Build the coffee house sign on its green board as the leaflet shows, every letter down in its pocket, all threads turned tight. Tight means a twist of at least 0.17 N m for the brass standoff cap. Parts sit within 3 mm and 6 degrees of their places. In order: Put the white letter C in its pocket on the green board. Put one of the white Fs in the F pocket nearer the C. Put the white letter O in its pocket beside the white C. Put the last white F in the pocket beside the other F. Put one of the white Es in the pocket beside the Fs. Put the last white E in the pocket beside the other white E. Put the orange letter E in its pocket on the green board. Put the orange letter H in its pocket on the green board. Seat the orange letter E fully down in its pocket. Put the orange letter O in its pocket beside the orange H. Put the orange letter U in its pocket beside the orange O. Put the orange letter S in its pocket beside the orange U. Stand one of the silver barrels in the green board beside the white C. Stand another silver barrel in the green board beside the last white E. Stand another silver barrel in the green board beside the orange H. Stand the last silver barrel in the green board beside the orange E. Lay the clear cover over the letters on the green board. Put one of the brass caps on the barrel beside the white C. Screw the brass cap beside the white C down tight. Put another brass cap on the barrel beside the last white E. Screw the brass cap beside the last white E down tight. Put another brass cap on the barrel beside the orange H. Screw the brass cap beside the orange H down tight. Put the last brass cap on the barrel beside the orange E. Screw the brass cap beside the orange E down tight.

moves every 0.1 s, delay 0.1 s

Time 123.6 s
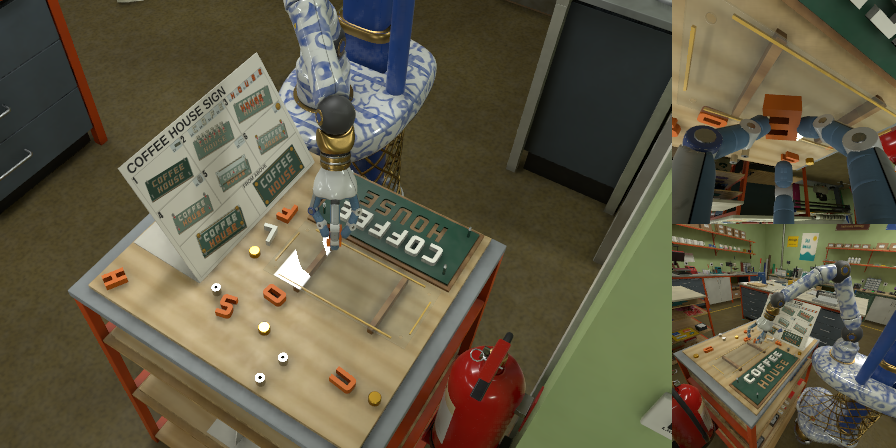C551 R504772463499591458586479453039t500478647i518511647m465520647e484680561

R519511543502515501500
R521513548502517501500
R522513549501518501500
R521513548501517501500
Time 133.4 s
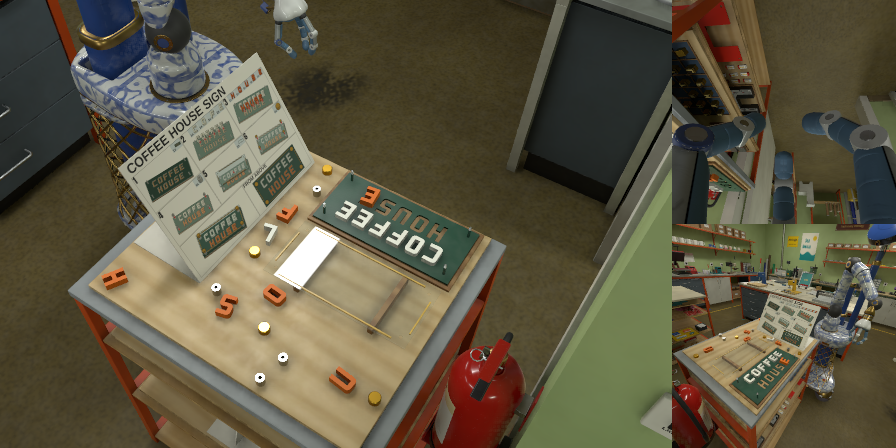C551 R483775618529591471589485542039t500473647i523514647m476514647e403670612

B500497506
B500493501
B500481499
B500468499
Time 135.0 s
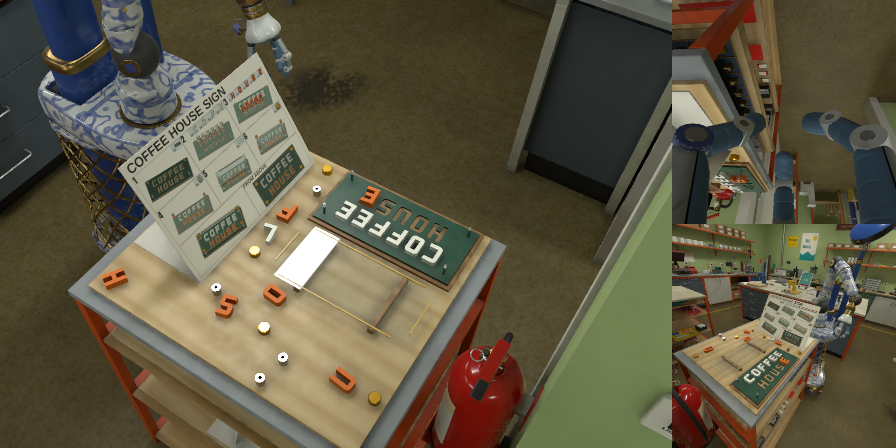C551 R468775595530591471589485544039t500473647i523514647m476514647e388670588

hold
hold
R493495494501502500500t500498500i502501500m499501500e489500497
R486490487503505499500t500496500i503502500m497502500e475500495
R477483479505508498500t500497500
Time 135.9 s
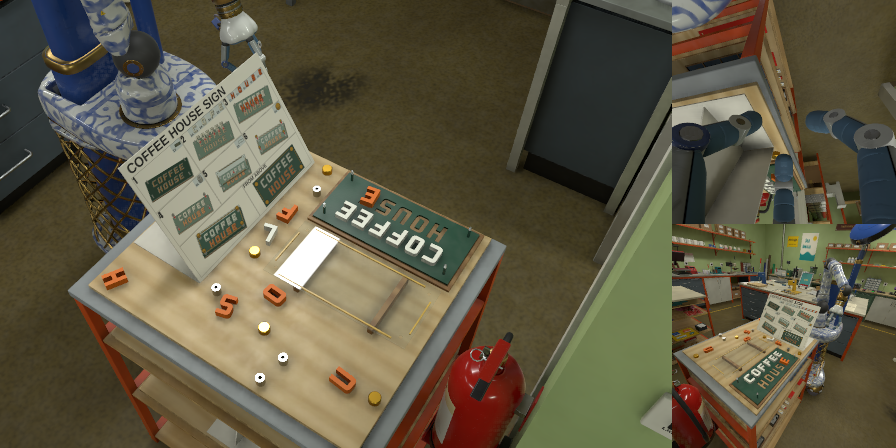C551 R452764581528593476594478524046t500469647i526515647m473515647e364673585

R460472463507515500500
R461476461506513500500e457522501
R463481458504512499500e462523492
R466490453503509498500e467523485
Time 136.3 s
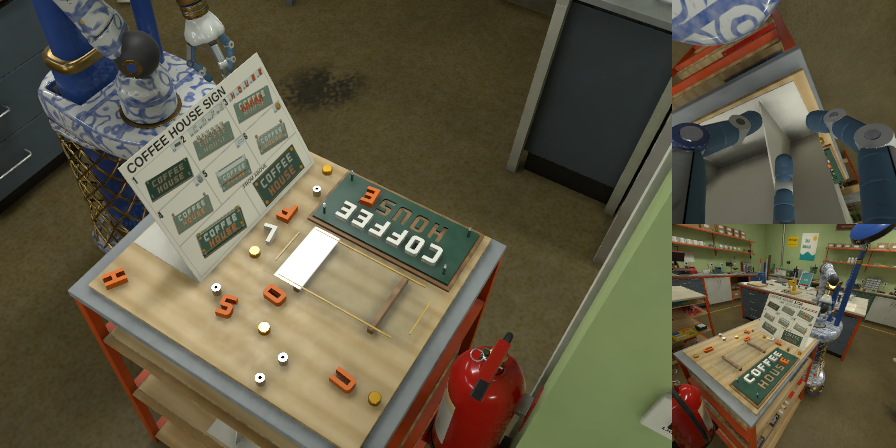C551 R435753565526595481597474502046t500469647i527515647m473516647e340682584

R470499448503505498500e474521489
R472504447502503498500e481517496
R472505446501504497500e485514499
R471504445501504497500e488511497
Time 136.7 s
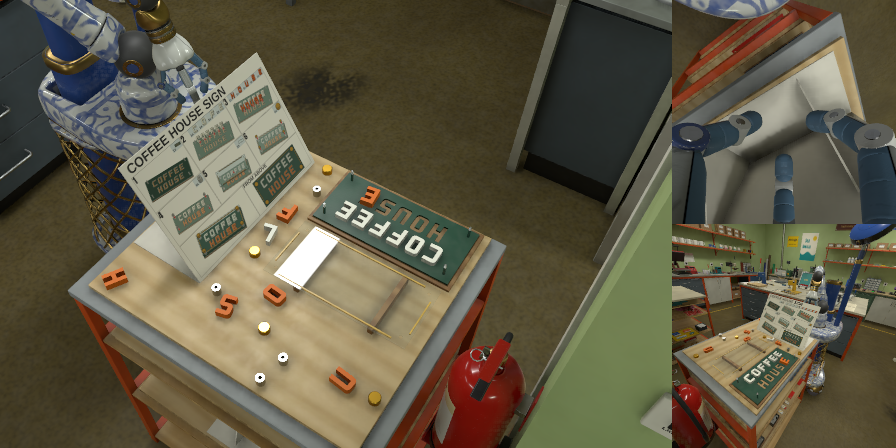C551 R422752542529594486595470494046t500469647i527515647m473516647e328692579

R472504445501503497500e491509493
R473505446500503497500e494508489
R473506445501503497500e495507485
R474509444502503498500e499506477
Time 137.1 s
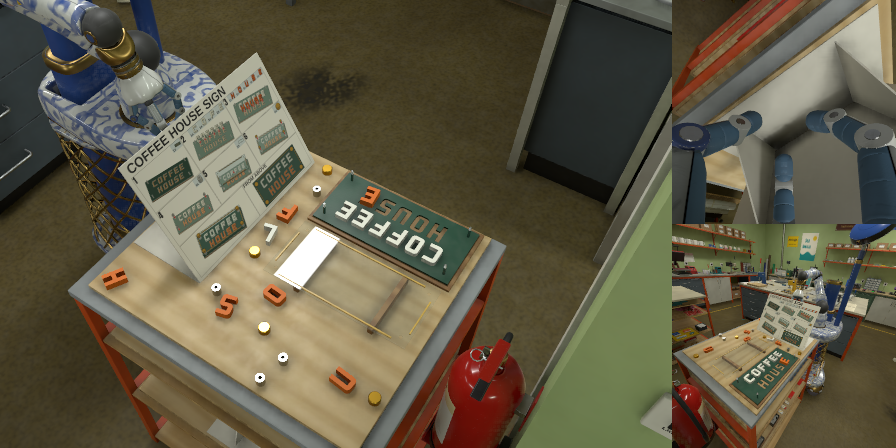C551 R410755519535593488593464489046t500469647i527515647m473516647e323697574

R478513443503504498500e501507470
R480516443504504498500e503509465
R481517443505504498500e504512461
R483518443507506499500e508514456
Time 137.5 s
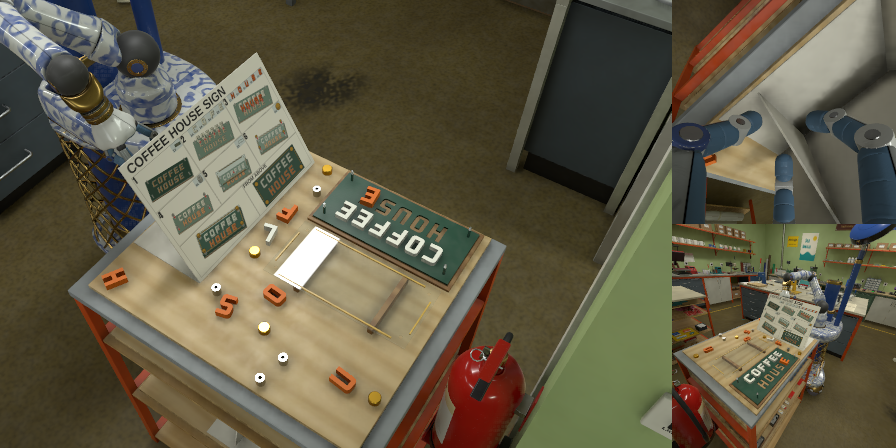C551 R401761494539592495590461482046t500469647i527515647m473516647e322702561

R485520442509508500500e513517452
R487520441511509501500e519520448
R487520442513510502500e525524446
R489519445515511503500
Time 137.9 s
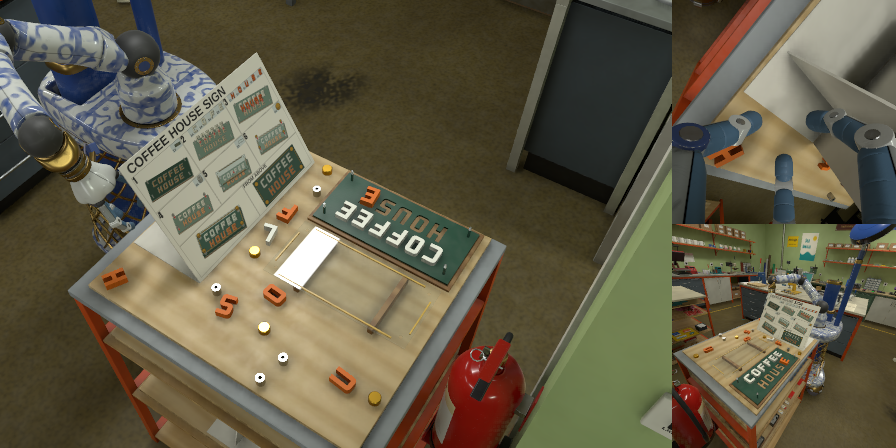C551 R395770470540592507587465466046t500469647i527515647m473516647e328710539

R491517451515512504500
R495515464511510504500
R497511477506507503500
R497505488502504502500
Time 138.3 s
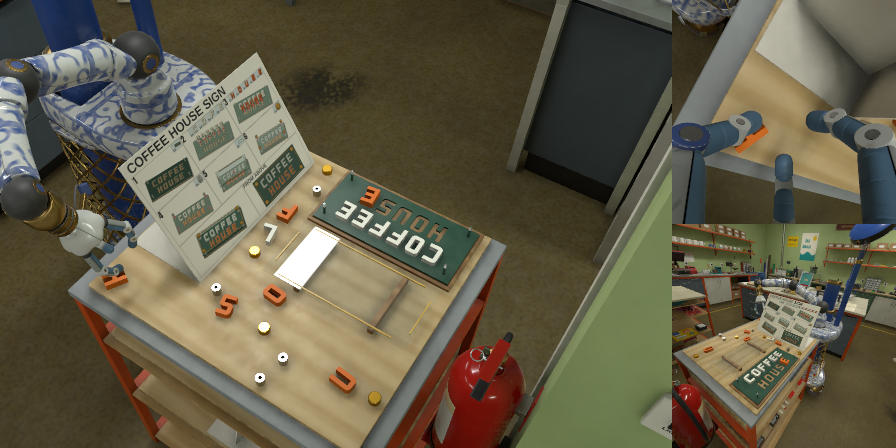C551 R392778453538590520582477448046t500469647i527515647m473516647e342722519

hold
hold
R500499500
R500501500500500500500
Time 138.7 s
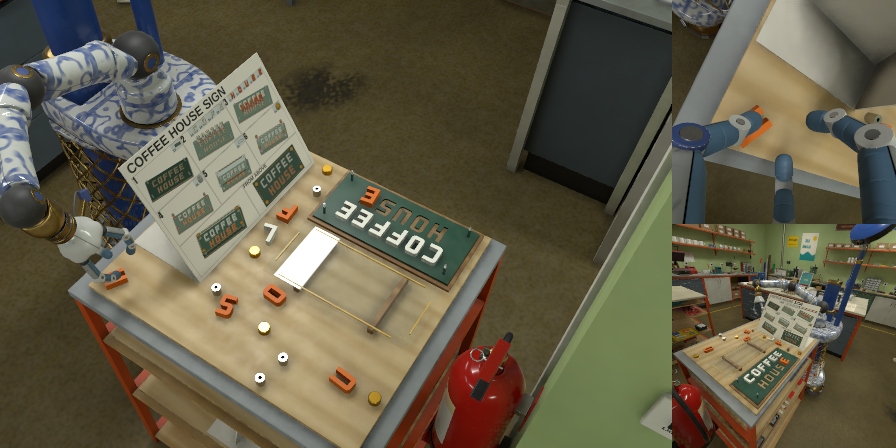C551 R392778451537591520581479446046t500469647i527515647m473516647e345724516

R497508500
R494515500
R494520501
R495522501
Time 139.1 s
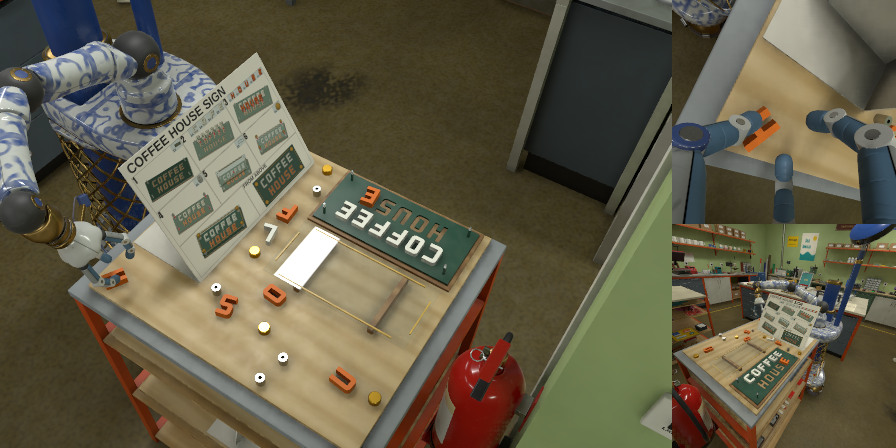C551 R390783451537590520581479446046t500469647i527515647m473516647e344725516

R497519500
R499513500
R500507500
hold
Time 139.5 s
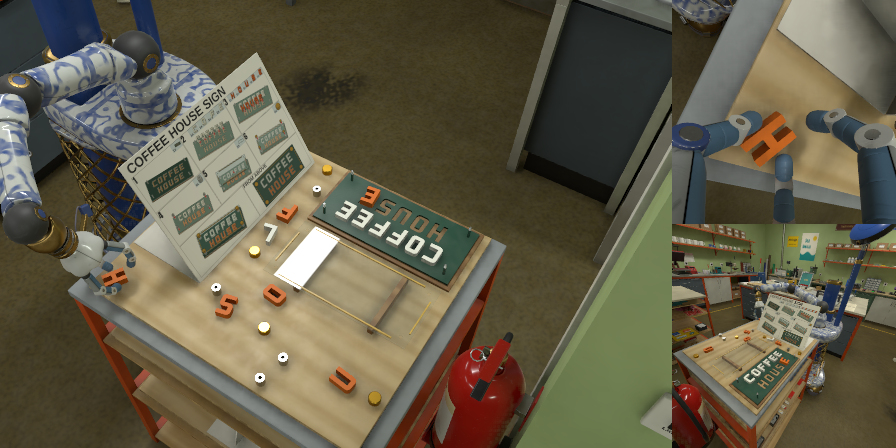C551 R389790451537590520581479446046t500469647i527515647m473516647e342729516

hold
hold
Rt500508500m507496500
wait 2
Rm504498500
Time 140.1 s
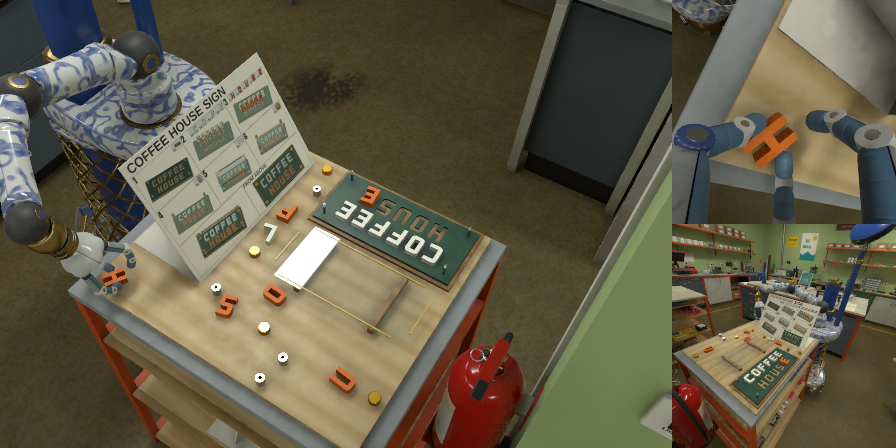C551 R389790451537591520581479446039t500475647i527515647m477513647e342729516

Rt500503500m505496499
Rt500505499m507494497
Rt500506498m507493496
Rt500507497m508492495
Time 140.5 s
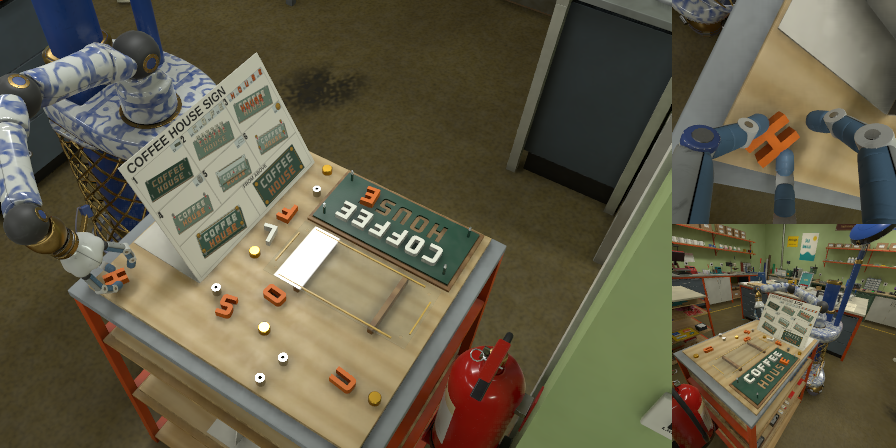C551 R389790451537591520581479446037t500476647i527515647m479513648e342729516

Rm507491495
Rt500508496m506490495
hold
hold
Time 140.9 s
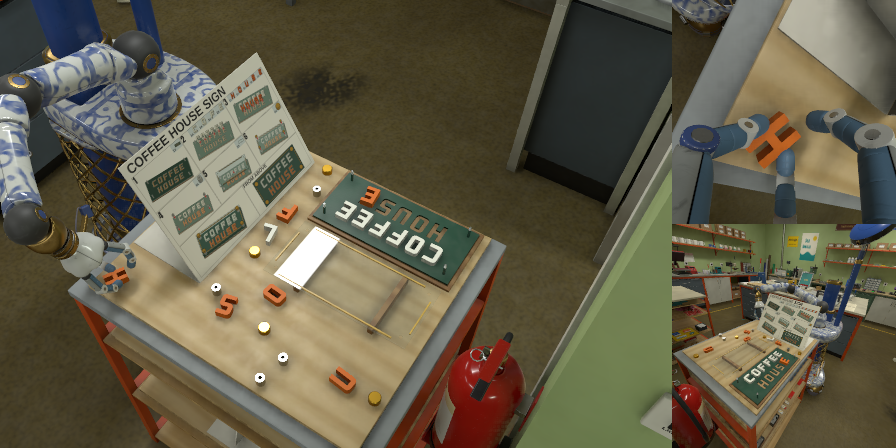C551 R389790451537591520581479446036t500476647i527515647m481513646e342729516

R500490501
R498480505500501501500
R493476520500502501500
R488477535500504500500
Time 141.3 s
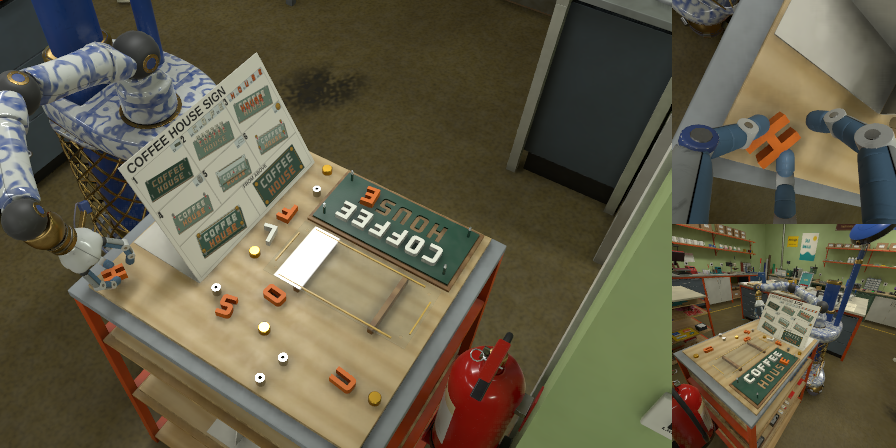C551 R389786452537591520581479445036t500477646i527515647m481513646e341727517

R484479547500506500500
R482483554500506499500
R481485557501506499500
R481485556502506500500
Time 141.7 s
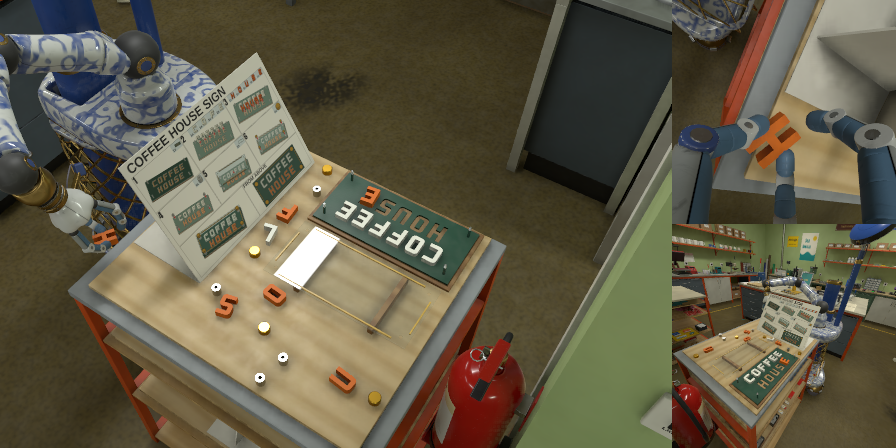C551 R382778470538591516576479439036t500477646i527515647m481513646e328714536

R483486552502506500500
R485488546501505499500
R488491535501504499500
R492494524
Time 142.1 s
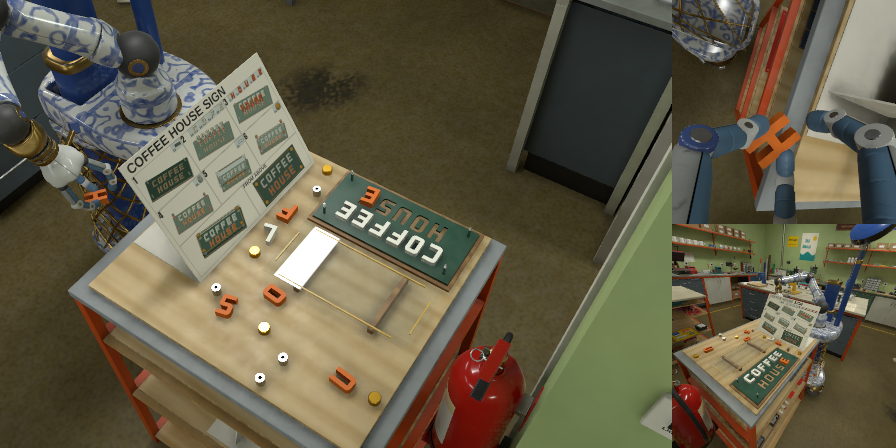C551 R375772492539591512570479432036t500477646i527515647m481513646e320705560

R496497512
hold
hold
hold
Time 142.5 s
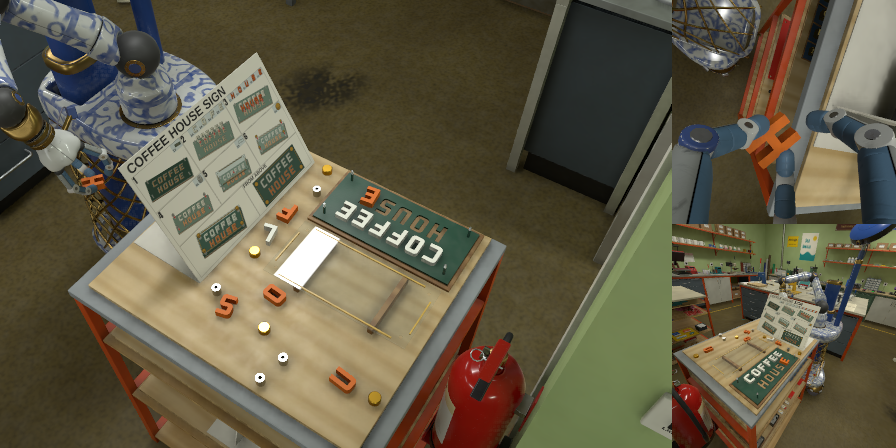C551 R372771499540591512569479431036t500477646i527515647m481513646e319703567

B500503500
B499511500
B498523500
B498533500
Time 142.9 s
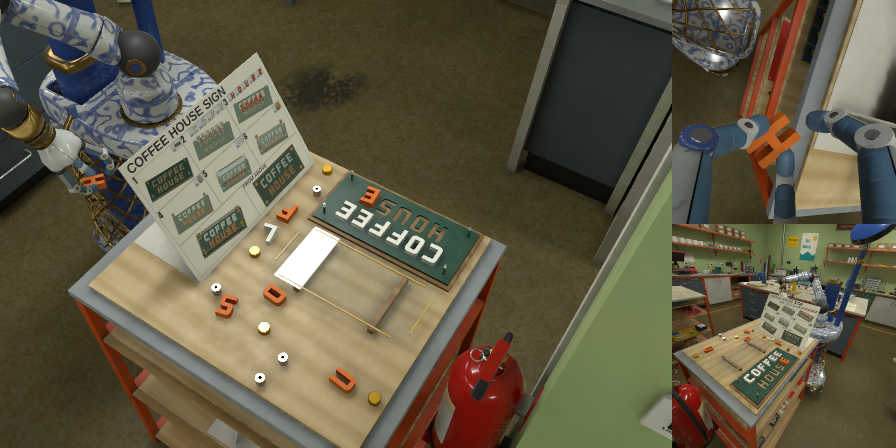C551 R373771500540591513569479431036t500477646i527515647m481513646e320703568

R501499501 B498539500
R501499500500501500500 B497540500
B497538500
B498532500
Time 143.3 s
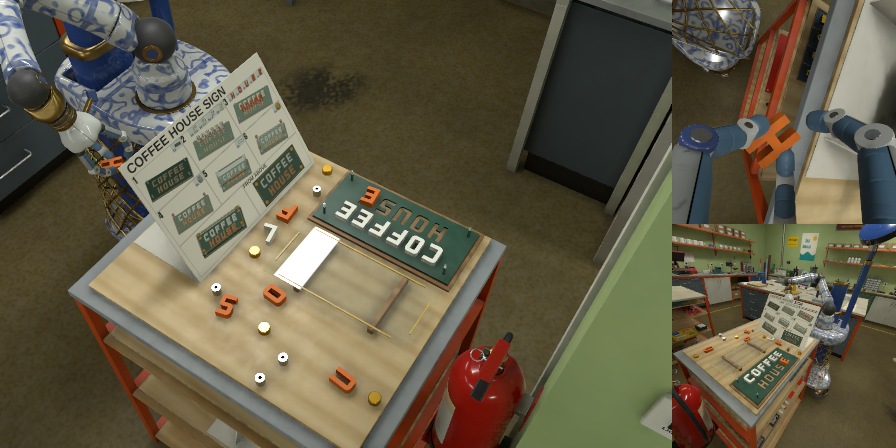C551 R381770514540591513569479431036t500477646i527515647m481513646e328703582

B498523500
B499511500
B500504497
B500505492
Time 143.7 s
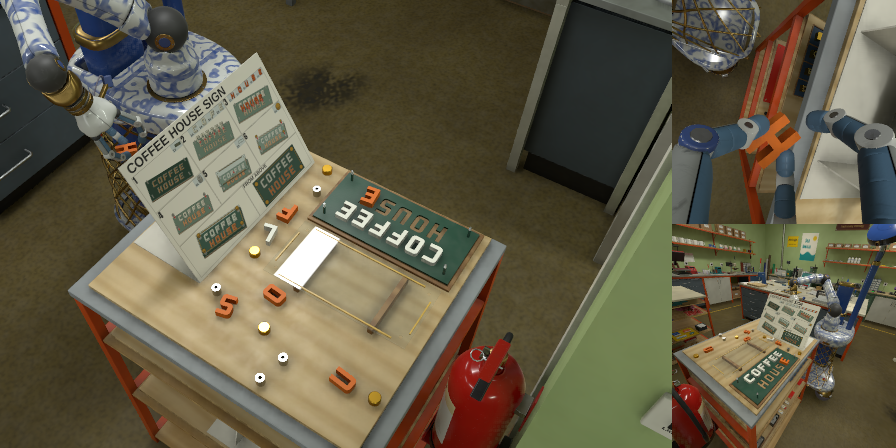C551 R386770524540591512569479430036t500477646i527515647m481513646e333703591

B500508485
B500512478
B501515471
B501518464
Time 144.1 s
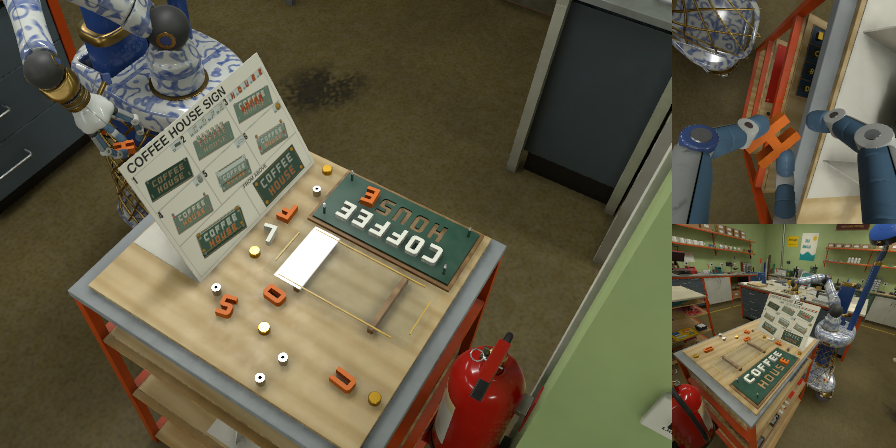C551 R384770526541591511566479427036t500477646i527515647m481513646e334703597

R500500500 B501521458
B501525453
B501528447
B501531441
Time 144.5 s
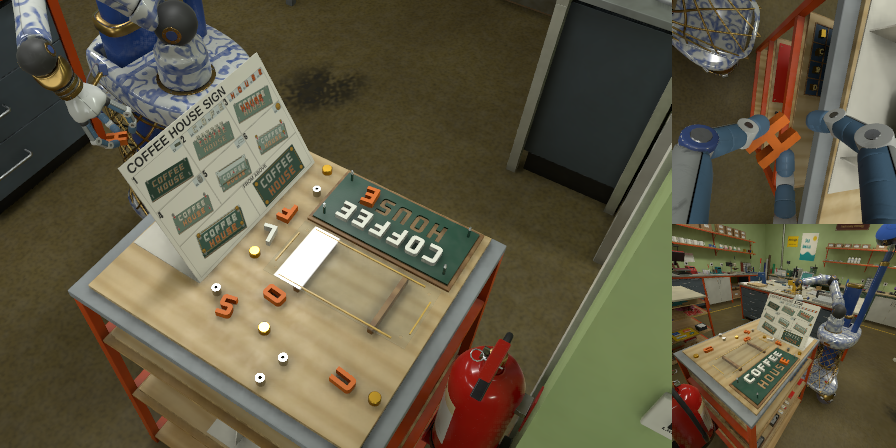C551 R378770534542591506556479420036t500477646i527515647m481513646e337703610

B502533437
B503536433
B503538429
B502539425
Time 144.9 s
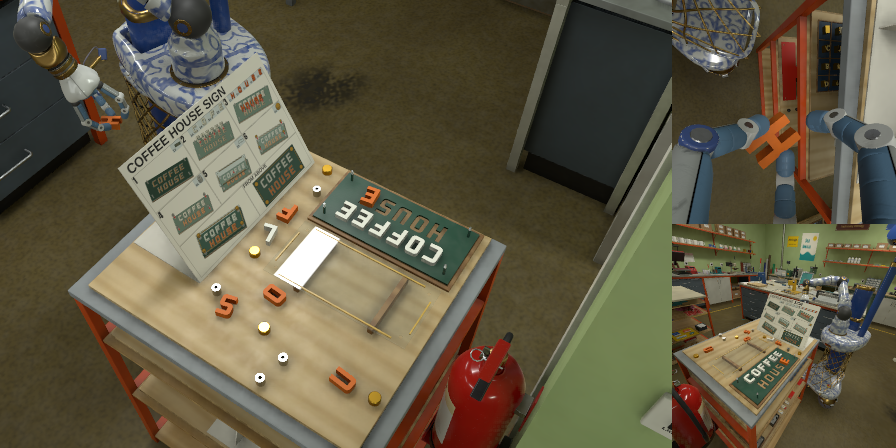C551 R372770548542591498540479411036t500477646i527515647m481513646e346703631

B502540423
B503543420
B504544417
B504544416
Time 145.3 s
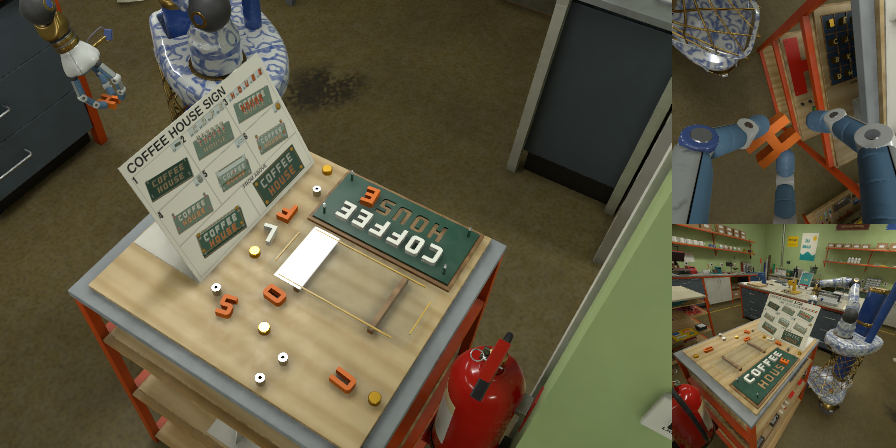C551 R367770567540591488518479404036t500477646i527515647m481513646e361703653

B503544417
B503544416
B503544416
B503544417
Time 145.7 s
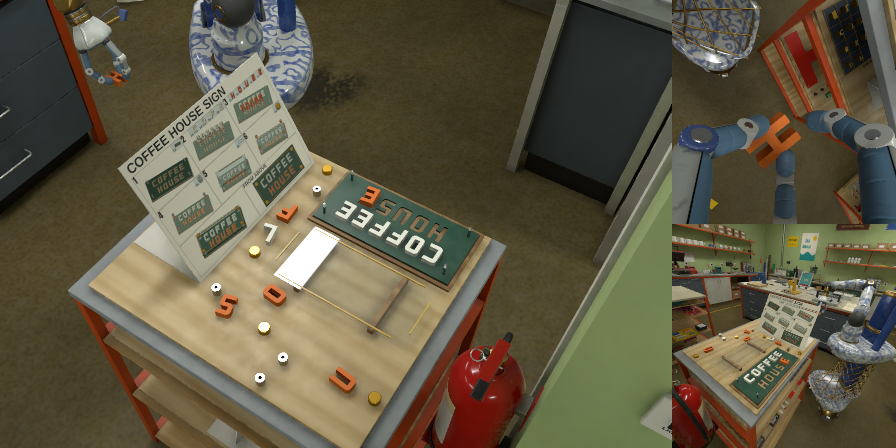C551 R368770588536591478493479402036t500477646i527515647m481513646e384703673

B503543419
B504542420
B503540423
B502538427
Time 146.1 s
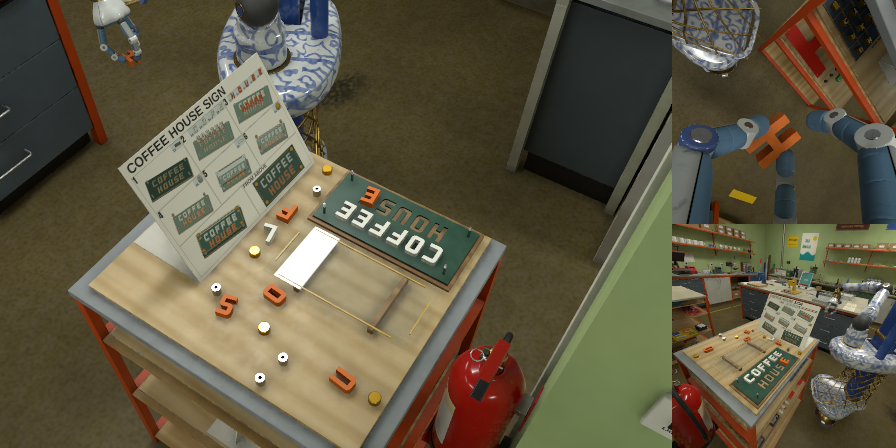C551 R374770608529591470469479407036t500477646i527515647m481513646e410703686

B502537431
B502535435
B502532439
B502529444
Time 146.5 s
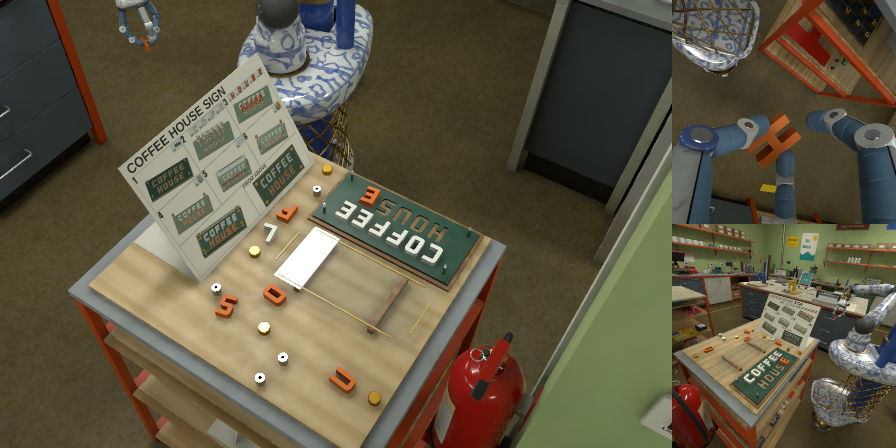C551 R382770623522591464450479416036t500477646i527515647m481513646e434703692

B501527449
B501525454
B501521461
B501517467
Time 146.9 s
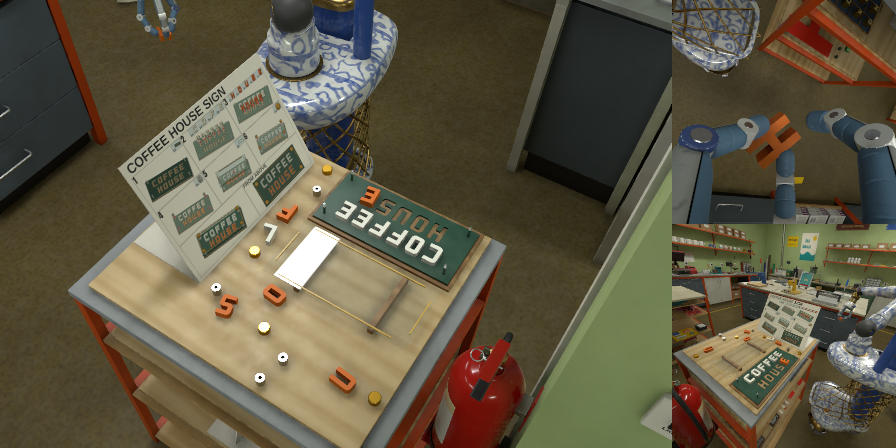C551 R391770633516591461437479425036t500477646i527515647m481513646e453703693

B500514474
B500511480
B500507487
B500503493
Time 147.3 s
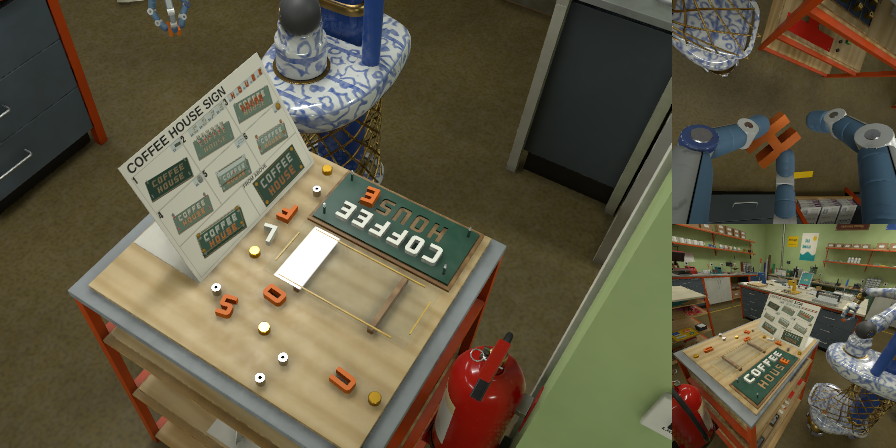C551 R396770638513591460431479430036t500477646i527515647m481513646e463703692

B500503498
B501507500
B502514501
B503521501
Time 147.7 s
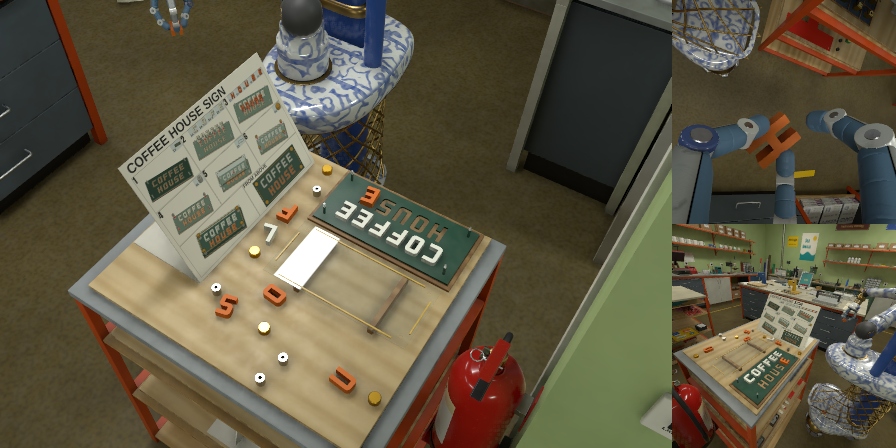C551 R397770638513591460430479431036t500477646i527515647m481513646e465703691

B503527500
B504533500
B505538500
B506544500
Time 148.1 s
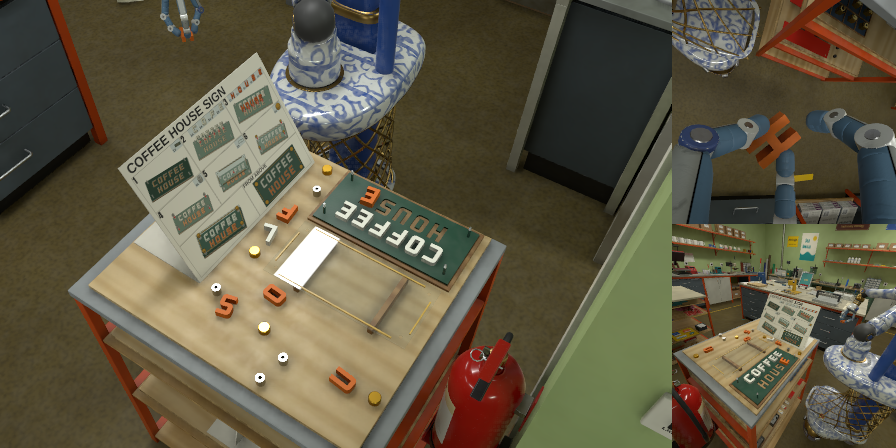C551 R406770630513591460431479431036t500477646i527515647m481513646e474703683

B506549500
B506553500
B506555500
B507558500
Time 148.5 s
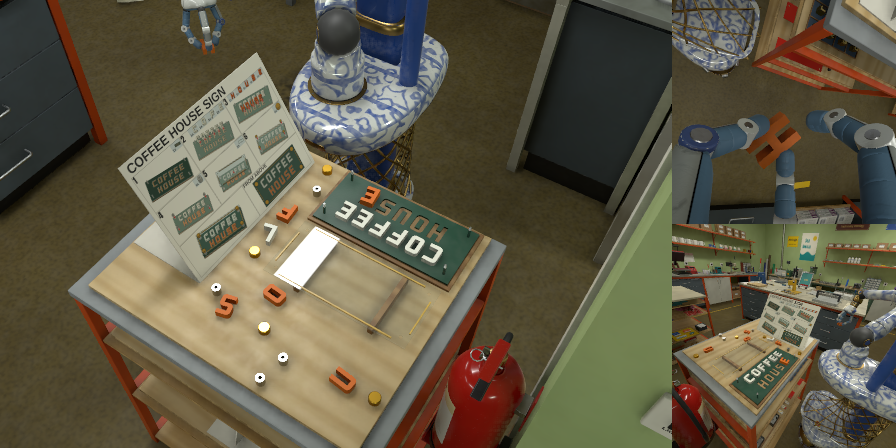C551 R422770617513591460431479431036t500477646i527515647m481513646e490703670

B508560500
B508561500
B507562500
B507560500
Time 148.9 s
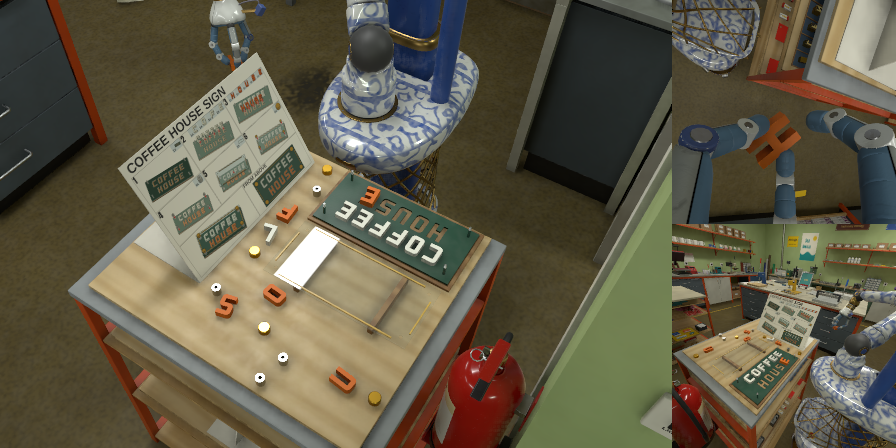C551 R442770600513591460431479431036t500477646i527515647m481513646e510703653

B507559500
B507557500
B507555500
B506550500
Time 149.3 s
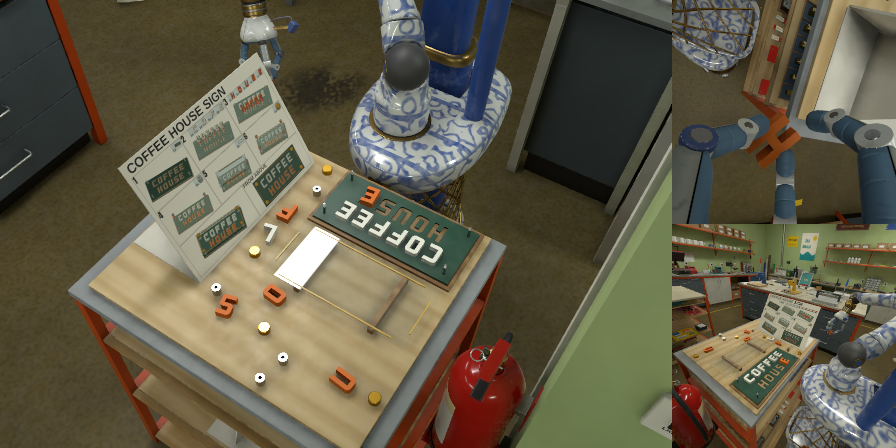C551 R463770583513591460431479431036t500477646i527515647m481513646e531703637

B506546500
B505541500
B504536500
B503530500
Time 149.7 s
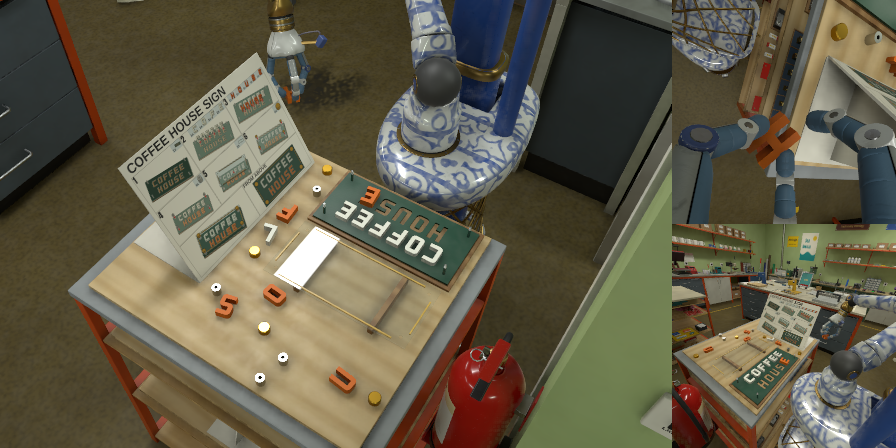C551 R479770570513591460431479431036t500477646i527515647m481513646e546703624

B503524500
B502517500
B502510500
hold
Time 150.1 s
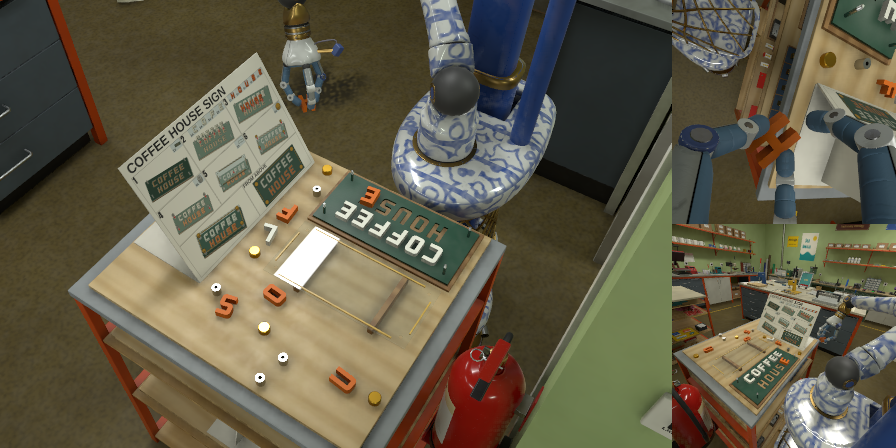C551 R487770563513591460431479431036t500477646i527515647m481513646e555703617

hold
hold
hold
hold
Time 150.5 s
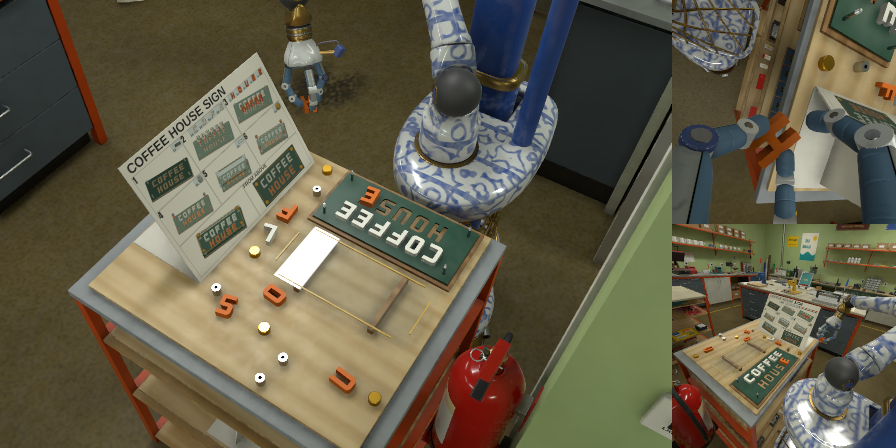C551 R488770563513591460431479431036t500477646i527515647m481513646e555703616

hold
R506501494501495502500
R513502486503490504500
R521503476504483506500
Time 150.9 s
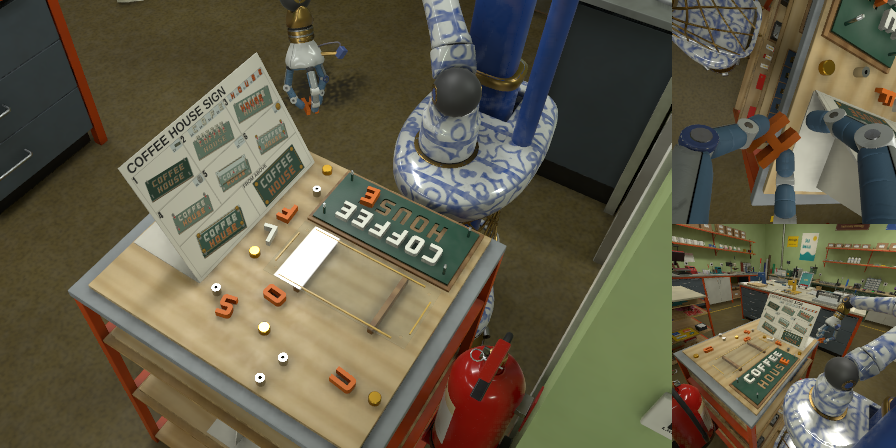C551 R489771561513591462435478427036t500477646i527515647m481513646e556703616

R527504469505477507500
R532505465506473508500
R535505461507470507500
R535506460507469506500e485493489
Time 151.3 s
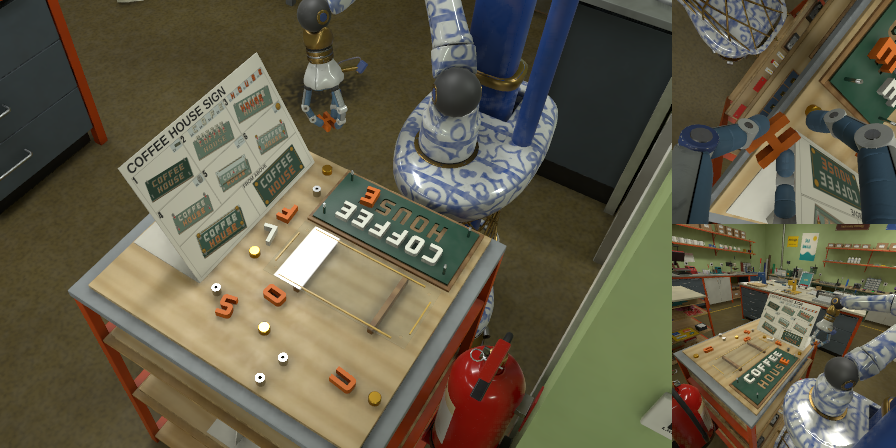C551 R502773548514596475467480408036t500477646i527515647m481513646e557699613

R535506460506468505500
R536506461505468503500
R536506460506468501500
R535506459506468500500e463488465
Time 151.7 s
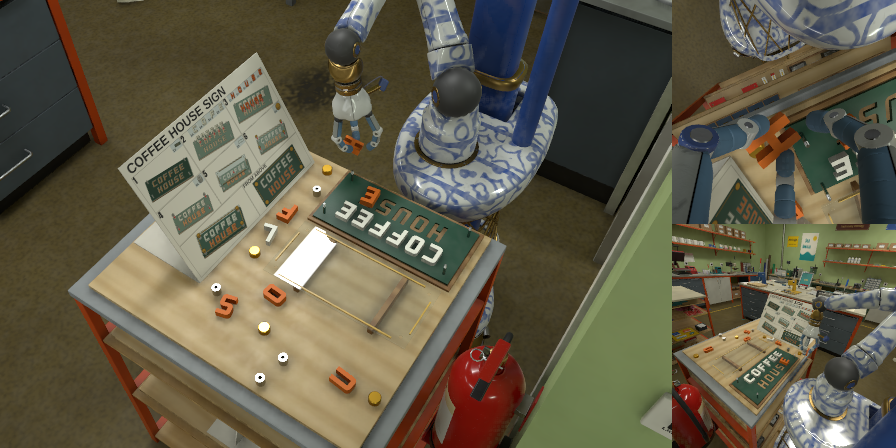C551 R517776531515599492515490402036t500477646i527515647m481513646e549695606

R535506460505468499500e462488459
R536506461505468497500e463488450
R536506460505468496500e466489441
R535506459505469495500e469494435
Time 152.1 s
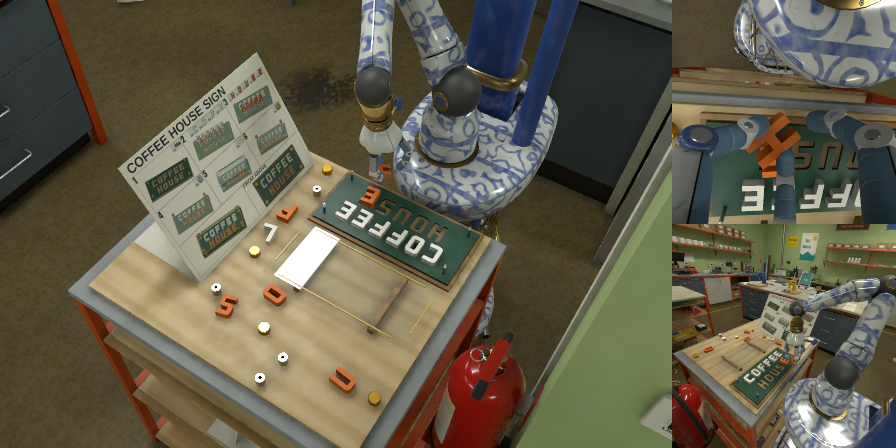C551 R533779514516598509559498420036t500477646i527515647m481513646e534689587

R535506459505469494500e471499431
R535506459505469492500e473507429
R535506460505470491500e475514428
R532506463504472490500
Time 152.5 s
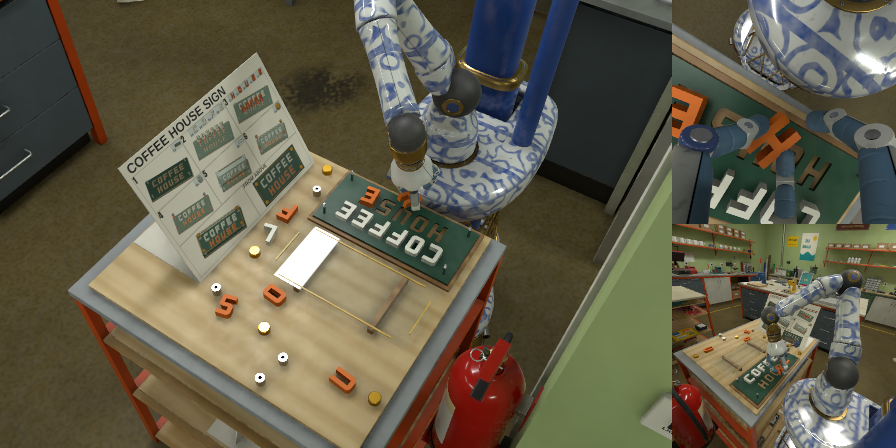C551 R549782497517595526589497455036t500477646i527515647m481513646e522688556

R528507467503476491500
R521510476502483493500
R514511485501489495500
R506506493
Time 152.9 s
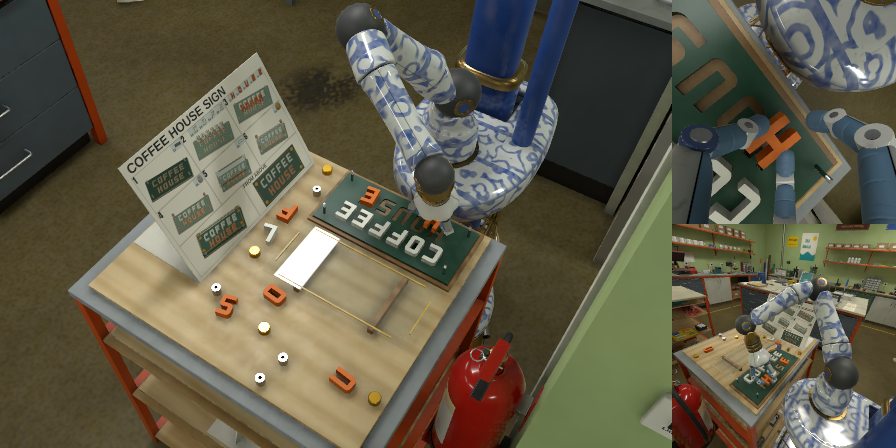C551 R560785485518591537598487485036t500477646i527515647m481513646e515697530

R502502497500499499500
hold
hold
hold
